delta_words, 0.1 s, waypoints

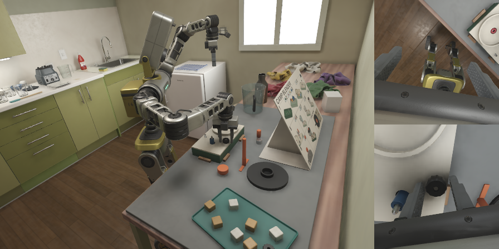R 122 569 870, 0 100 0, 96 0 -29, 42. L 122 278 1248, 0 100 0, -10 0 -99, 110. Base. Camera 1589, -5 47 88, 99 12 0

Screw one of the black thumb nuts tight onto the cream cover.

R right 0 ccw 6 close 37 L near 1 B500500500
